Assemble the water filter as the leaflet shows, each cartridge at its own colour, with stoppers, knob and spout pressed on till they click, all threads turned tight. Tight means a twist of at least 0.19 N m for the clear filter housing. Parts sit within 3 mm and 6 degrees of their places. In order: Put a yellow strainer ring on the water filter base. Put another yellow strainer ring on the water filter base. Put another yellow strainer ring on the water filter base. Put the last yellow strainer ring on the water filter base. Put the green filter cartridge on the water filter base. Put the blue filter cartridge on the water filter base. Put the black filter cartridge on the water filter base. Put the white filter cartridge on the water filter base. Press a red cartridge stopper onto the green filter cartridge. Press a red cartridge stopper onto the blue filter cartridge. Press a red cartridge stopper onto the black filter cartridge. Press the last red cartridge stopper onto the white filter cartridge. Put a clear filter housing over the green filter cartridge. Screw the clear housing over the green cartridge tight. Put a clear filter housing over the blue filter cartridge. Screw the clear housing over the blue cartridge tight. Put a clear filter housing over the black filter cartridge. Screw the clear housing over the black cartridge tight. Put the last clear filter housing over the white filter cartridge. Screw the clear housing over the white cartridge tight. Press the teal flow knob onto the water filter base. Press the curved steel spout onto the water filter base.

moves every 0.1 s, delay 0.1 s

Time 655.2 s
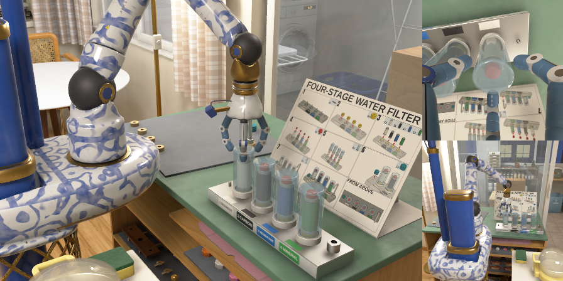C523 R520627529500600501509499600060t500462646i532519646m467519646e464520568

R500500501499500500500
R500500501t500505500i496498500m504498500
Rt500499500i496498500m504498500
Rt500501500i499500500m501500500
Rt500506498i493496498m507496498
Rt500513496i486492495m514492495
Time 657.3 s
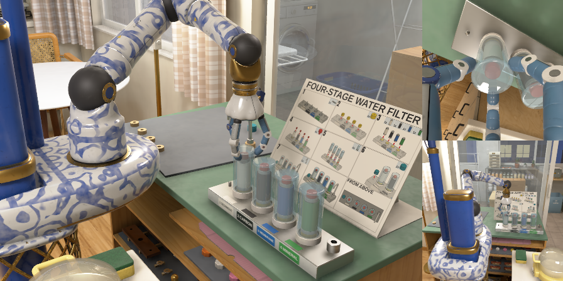C523 R520628530500600500542499409047t500468646i528515646m473517646e473548594

R500501500500559501500e507523508
R500501500500558500500
R500501499500558500500e507521506
R500501500501559500500
R500501500501559500500e506521505
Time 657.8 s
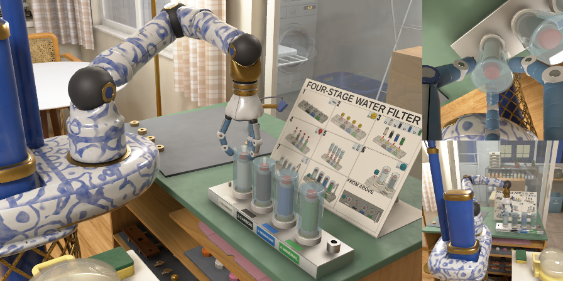C523 R520628530500600500440500420047t500468646i527516646m472516646e476559598

R500501500500559500500
R500501500500559501500e505520504
R500501500500555500500
R501501500500535500500
hold
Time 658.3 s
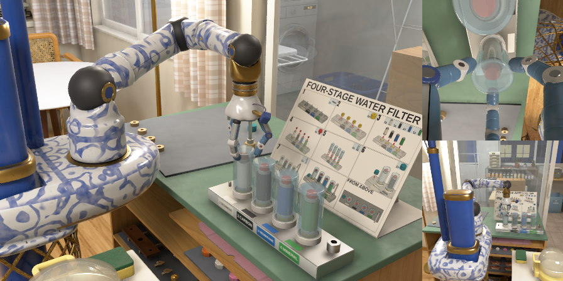C523 R520628530500600499400500510047t500468646i527516646m472516646e479569600

R501501500501502500500
hold
Rt500511496i487492495m514490494
R500500500t500504499i495497499m505496499
Rt500499500i501500500m499500500
R500500499t500499500i501501500m499501500
Rt500498500i501501500m499501500
Rt500498500i502501500m499501500
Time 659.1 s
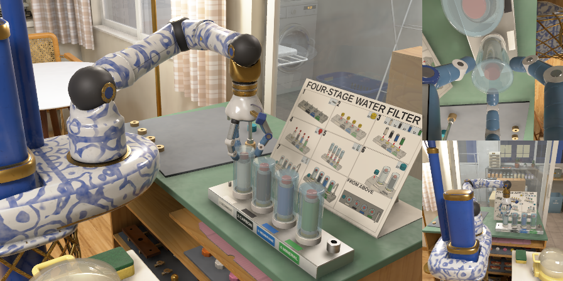C523 R520628530500600500401500515051t500467646i528517646m471517646e479569600

R500500500499496500500t500497500i503501500m498501500e500502500
R500500500499476500500m497501500e498497500
R499499500500454500500m498501500
R499499500500443500500t500499500i501501500m499500500e496483497
R500499500500441500500t500499500i501501500
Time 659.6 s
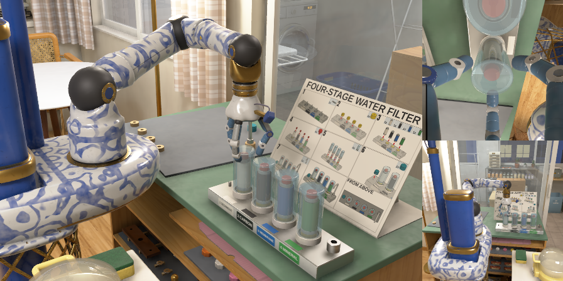C523 R520628530500600500402500481057t500463646i531518646m467519647e478567600

R500500500500441500500e495482496
R500500500500442499500
R500499500500442499500i501500500e494481495
R500499500499441500500i502500501
R500500500499441500500e494480493
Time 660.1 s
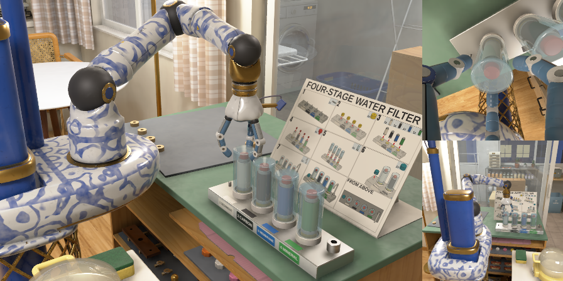C523 R520628530500600500460500408059t500463646i531519646m467519647e475556597

R500499500500441500500
R500499500500441500500e494478490
R500499500500441500500
R500500500500442500500e493478488
R500500500500442499500
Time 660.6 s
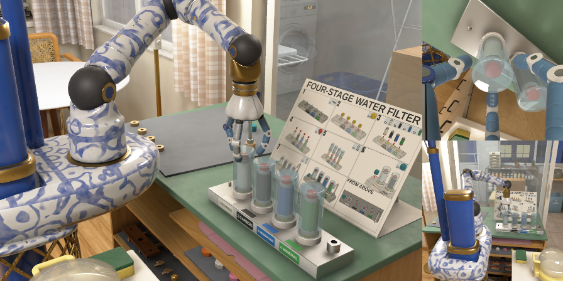C523 R520628530500600500571500430060t500463646i533519647m467519647e472544592

R500499500500441499500e492478485
R499499500500441500500
R500500500499442500500
R500499500500442500500e493478480
R500499500500441500500
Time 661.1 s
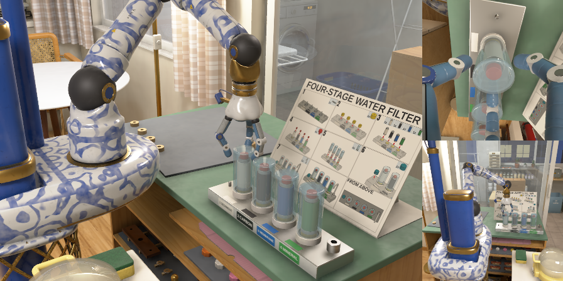C523 R520628530500600500596500529060t500463646i533519647m467519647e468532583

R500500500500441500500e493480477
R500499500500442500500
R500499500500446500500e494483478
R500499500500465499500
hold
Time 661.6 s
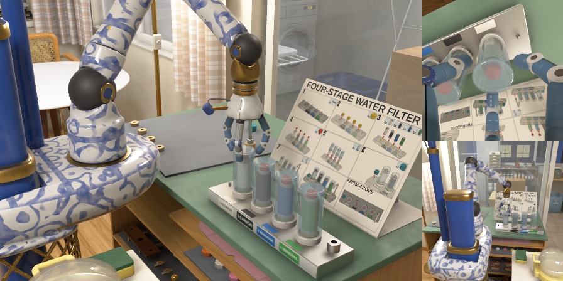C523 R520628530500600500521500598060t500463646i533519647m467519647e464522570

R499500500499498500500
hold
R500500500
Rt500502500i497498500m502499500
R501500500501501500500t500505500i495497500m504498500
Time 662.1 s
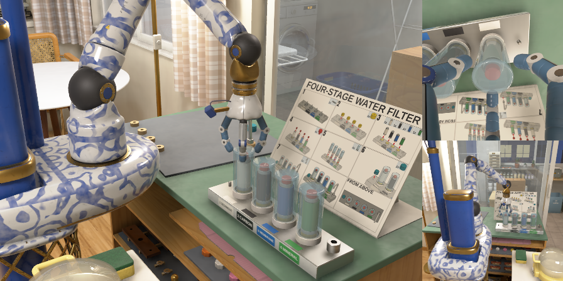C523 R520628530500600499509501600060t500463646i533519647m467519647e464520569

R501499501m504498500
Rt500505500i495497500m504498500
Rt500499500i495497500m504498500
R500500500t500501500i498499500m501500500
Rt500507498i492495497m508496497
Rt500514496i485491494m515492494
R500500500500503500500t500517494i480489491m520489492
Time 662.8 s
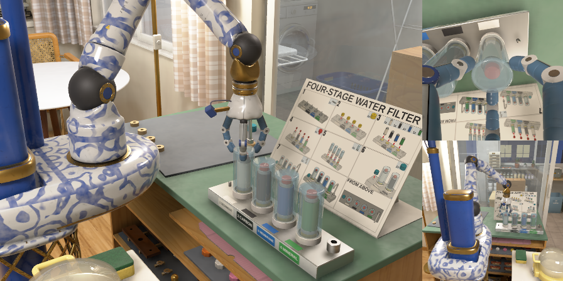C523 R520628530500600500510500599049t500467647i528516647m471516646e464520569

R500500500500524500500e503508512
R500500500500546501500
R500500500500557501500t500515495m518488492e507519525
R500500500500558500500
R500500500500558500500e507522525
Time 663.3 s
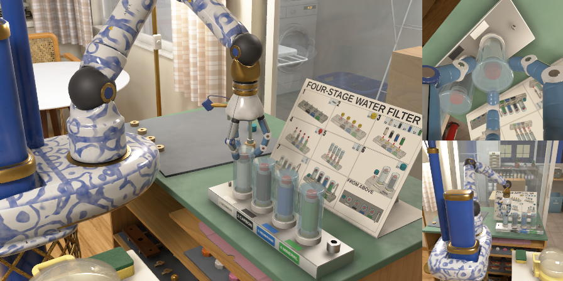C523 R520628530500600500569500572048t500468646i527515647m473517646e466526576

R500500500500559501500
R501500500500559501500e508525521
R500500499500559500500
R500500499500559500500e508524517
R500500499500559500500m517488493
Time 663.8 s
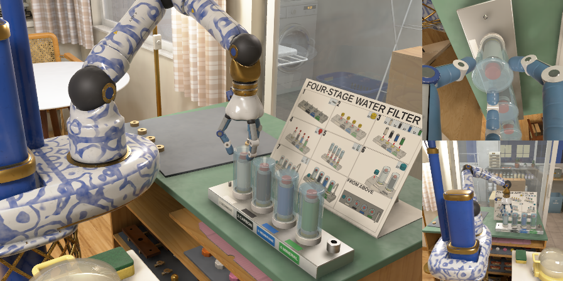C523 R520628530500600500599500484048t500468646i527515646m473516646e470538588

R500500500500559501500e508525514
R500500500501559501500
R500501500500558500500e507524511
R500501499500558500500
R500500500500559501500e507523509
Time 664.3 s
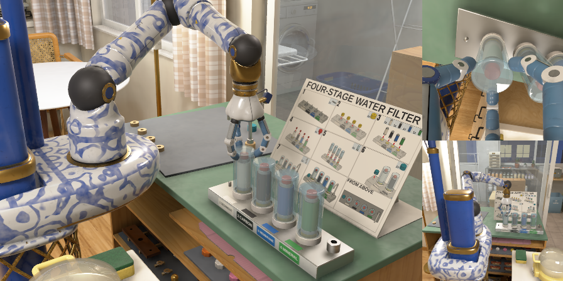C523 R520628530500600500522500402048t500468646i527515646m472516646e474550595

R500501500501559501500
R500501500500559500500e506522506
R500501500500559500500
R500501500500559501500e506520504
R500501500501559501500m517487493
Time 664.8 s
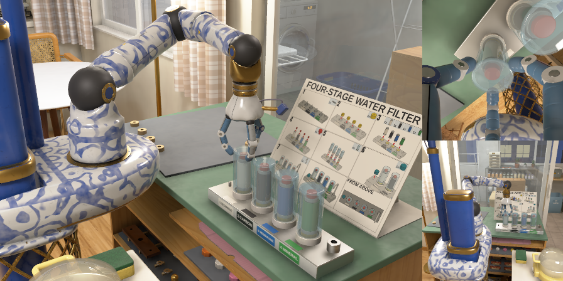C523 R520628530500600500424500436048t500468646i527516646m472516646e477561599

R501501500500559500500e505518503
R500501500500555500500e505519503
R501501500500535500500i479492492m516484493
Ri478494492m514483493
R501500500501503500500i477496492m512480493
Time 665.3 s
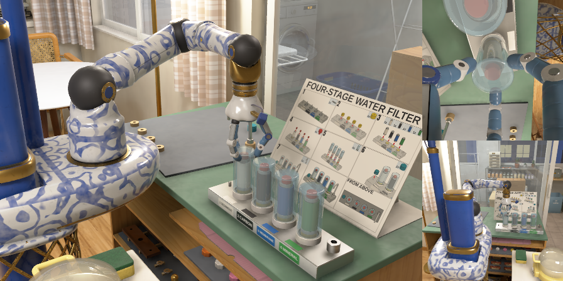C523 R520629530500600500401500514047t500469646i530512646m475520646e479570600

hold
R501501500500501500500i476498492m511478492
R500500500500500500500t500511497i484494495m512486495
R500500500500496500500t500504499i494499499m503494499
R500500499500493500500t500499500i501500500m500501500
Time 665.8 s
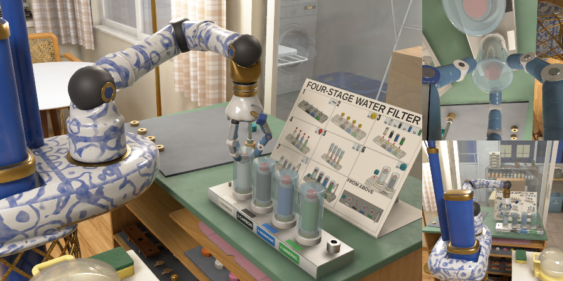C523 R520628530500600500401500514047t500469646i529512646m475520646e479570600

R500500500500495500500t500499500i501501500m499501500
R500500500t500499500i502500500m499501500
R500498500t500498500i502501500m499501500
R500494501500498500500t500495500i504503500m496502500
R501484506500488499500t500495500i503505500m495500500
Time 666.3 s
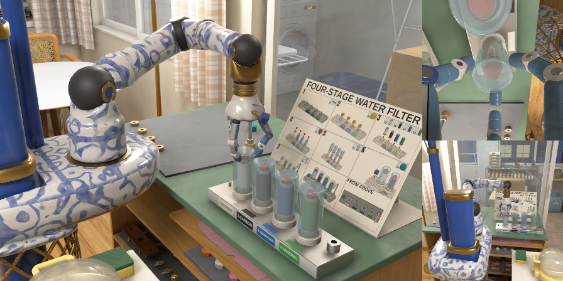C523 R520628530500600501400500507053t500465646i532513646m473521646e479569600

R502477514500475499500m495499500e486486505
R503478528500465499500i500504500e477486510
R505484540499459498500m498499500e468488515
R506491548499455498500m499499500e465490516
R505497551499454498500m499499500e466493514
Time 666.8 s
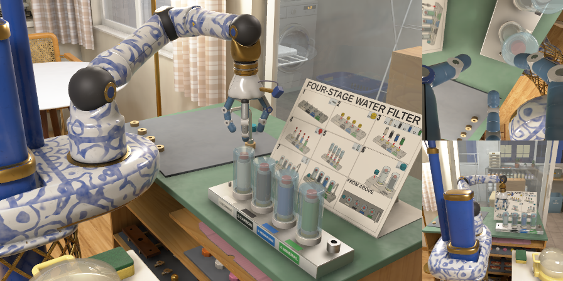C523 R522618544502600500412502453062t500461646i534519647m467520646e469562604

R506500551499453498500e468493511
R506501551499453498500e471494509
R506501552499454498500e474495507
R507501552499454498500e477495505
R507502551498453498500e480496503
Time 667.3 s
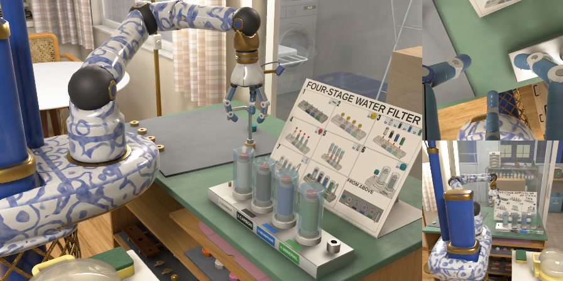C523 R526619571505600500479501402062t500461646i534519647m467519646e453560611

R507502551498453498500e483496502
R506501551498454498500e487497502
R506501551498454498500e490497501
R507502552498454497500e493499501
R507502551497454497500e497501501
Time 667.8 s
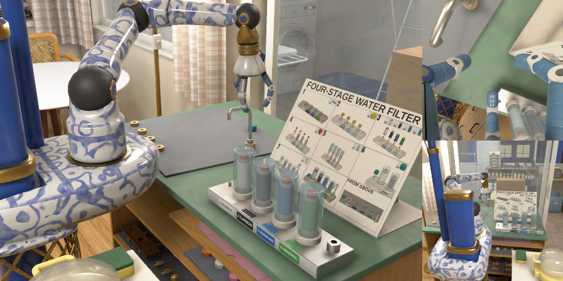C523 R530620599508600500561495421062t500461646i534519647m467519646e445558612

R506501551497453498500
R506501551497453498500
R507501551496454498500e507504500
R508502551496454497500e511508501
R508504551496454497500e515509500
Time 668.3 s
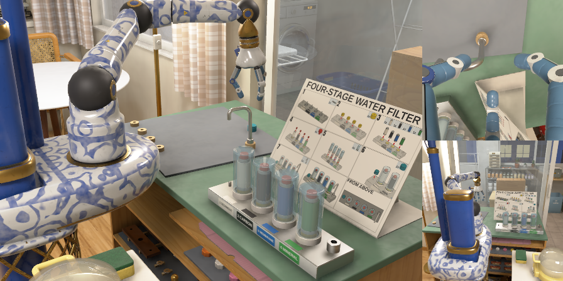C523 R534620626511599499599489495062t500461646i534519647m467519646e446559612

R507504550496454498500e519510499
R507510549495454498500e522514498
R507518546495454498500e524519498
R506530538495454498500e522524499
R505539529495454497500e517524501
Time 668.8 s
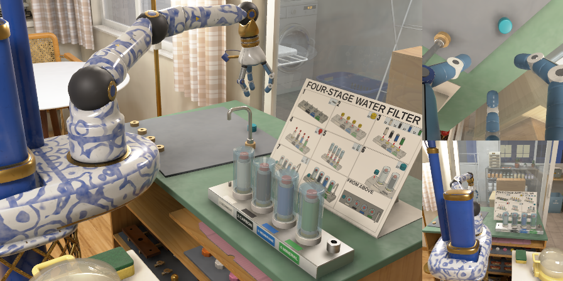C523 R537626652514599500568491573062t500461646i534519647m466519646e457566611

R504543518495457498500e510523501
R503541509495462498500e502520502
R502535503496469498500e499516504
R501527500497477498500
R500515499498487499500
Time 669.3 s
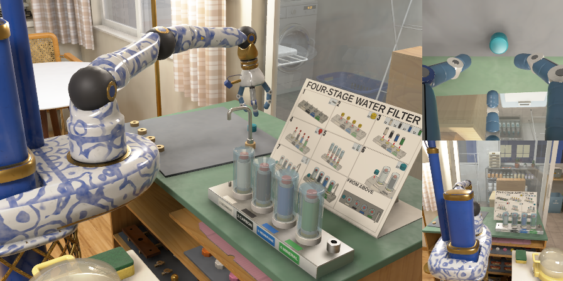C523 R539645659517599500509498600062t500461646i534519647m466519646e462578612

hold
hold
hold
R494513501500500500500t500503500i498499500m502499500
R488526502500499500500t500505500i496498500m504498500
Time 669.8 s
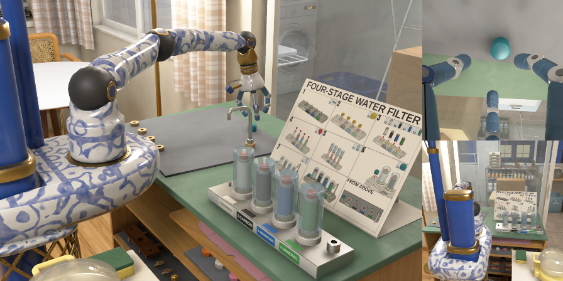C523 R538649659517598501498500600062t500461646i534519647m467519646e461579613

R491528502i496498500
R497522500t500505500i496498500m504498500
R500512500t500504500i496498500m504498500
Rt500501500i498499500m502499500
Rt500506498i491495497m508495497
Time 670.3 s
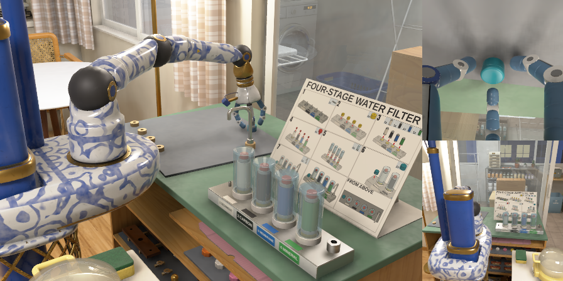C523 R535660660517598501497500600049t500468646i529516647m472517646e459584614

Rt500501500i499499500m501499500
Rt500505499i494496498m506496498
R500500499t500502501i499500501m501500501
R500501499t500503501i498499501m502499501
Rt500503501i498499502m501499502
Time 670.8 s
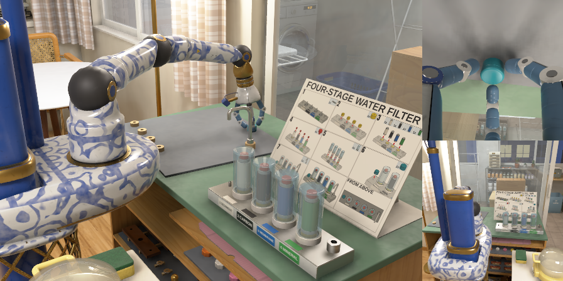C523 R535661660517598501497500600038t500473646i523513645m477513645e459584614

Rt500504500i497498501m502498501
Rt500505500i496498500m504498500
Rt500505500i495497500m505498500
Rt500505500i495497500m504498500
Rt500502499i497499499m502499499
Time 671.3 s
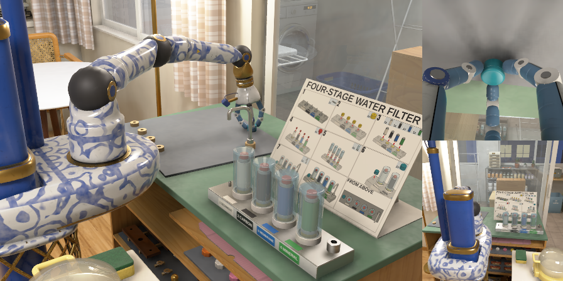C523 R535661660517598501497500600030t500478647i520512647m480512647e459584614

Rt500505497i493496496m507495496
R500498500t500509495i488493493m512492493
R500486500500501500500t500511495i486492492m514492493
R499472499501502500500i487492494m513493494e496487501
R499460499501504500500e497482500
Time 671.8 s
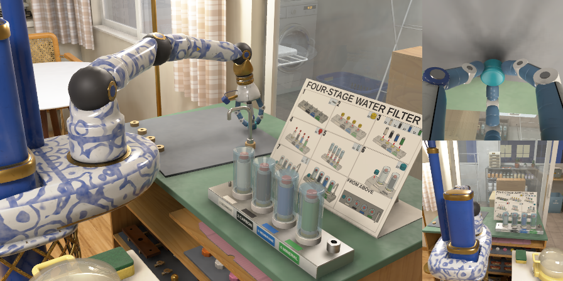C523 R535657660517598501498500600027t500479646i518511646m481511646e458583614

R500453500500506500500e501479497
R500447500499506501500t500510496i487493494m512492494e505478494
R500446498500506501500e506478494
R499446493500506500500
R498449486500507500500
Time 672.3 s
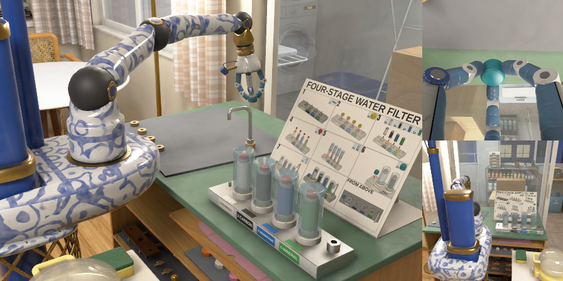C523 R535631659517599500508499600027t500479646i519511646m481511646e458572612

R495457474500507501500
R493469461499507501500
R490484452499507501500e466477499
R489497447499507500500e468483501
R490505446499506500500e471486499
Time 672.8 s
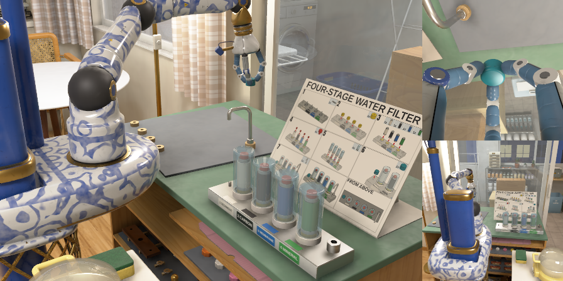C523 R531614641516599498521498598027t500479646i518511646m481511646e448556611

R490508446499506500500e477487497
R490509446498507501500e481489497
R490509446498507500500e485490496
R490509446499507500500e488490496
R490509445499507500500e491492496
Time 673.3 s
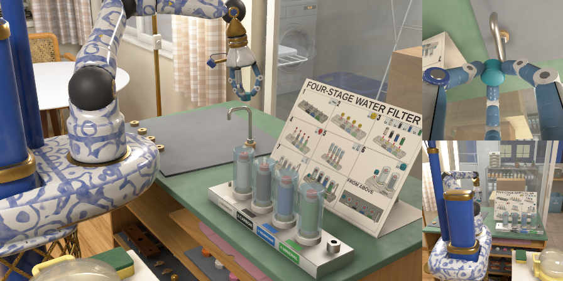C523 R526618613516599497532498595027t500479646i518511646m481511646e436549609

R490509446498507500500
R490509446498507500500
R490509446499507500500e501492495
R491509445499506500500m511491494e504493495
R491509446499506500500e507493495
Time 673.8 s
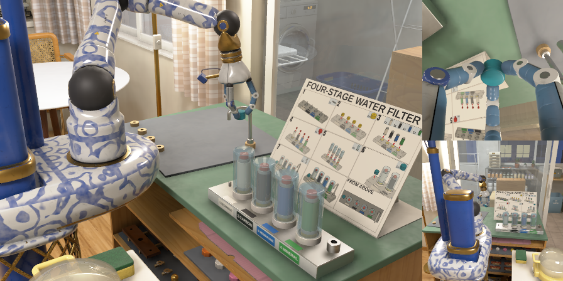C523 R520623584515599495543498590027t500479646i518511646m481511646e433543606

R490509446498507500500e510493494
R490510446498507500500e514493494
R490512446499507500500e519493493
R491518449499507500500e524495493
R492525454498507500500e528499493
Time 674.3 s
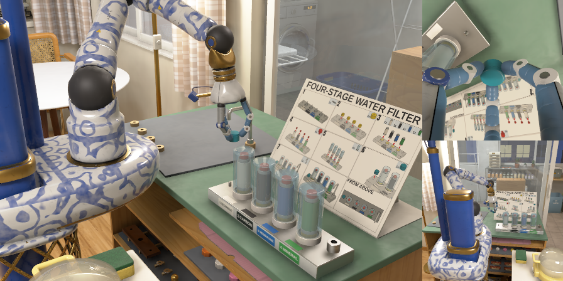C523 R514628559515599493553498585027t500479646i518511646m481510646e439538602

R494531465498506500500e530504495
R496533477499505500500e528509498
R498531488499504500500e523511501
R499525495e516510502
R499514499
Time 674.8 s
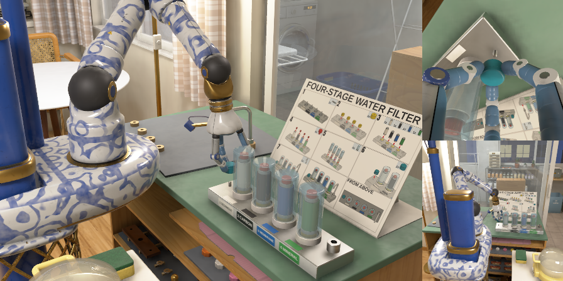C523 R511645543513599490561500579027t500479646i518511646m481510646e454540599

hold
hold
Ri488491494m512493495
R500501500
R501504500
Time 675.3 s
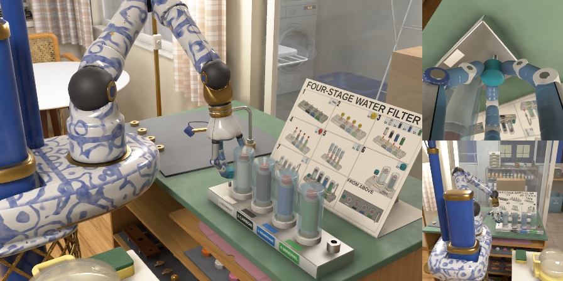C523 R511647543513599490561500579026t500479646i518510646m481511646e456542599

R502507500
R502508500
R501509500
R500508500500501499500
R500507500
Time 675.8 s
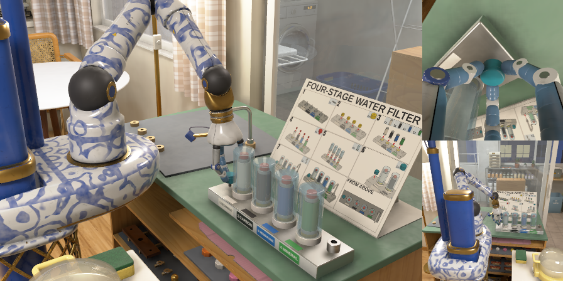C523 R512651543513599490561500579026t500479646i518510646m481511646e459543599

R500504500500500500500
hold
hold
R500503500500500498500t500514494i483491491m515489492
R501507500t500524487i471484480m527482481
